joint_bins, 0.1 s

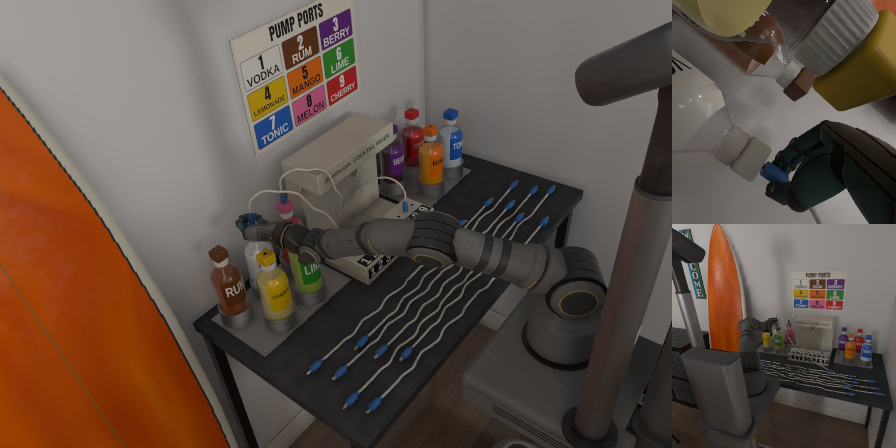R joints -34 63 -30 64 21 -32 -72, 771 161 250, 88 -47 -7, 48 87 15, 7, tips 10 27 104, 19 46 105, 6 47 105. Torso joints 578. Base. Camera -172 797 1072, 56 -55 -62, -75 -65 -11

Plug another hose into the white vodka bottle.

129 130 129 127 130 124 130 0 128 128 128 128 128 128 128 128 128 128 128 128 128
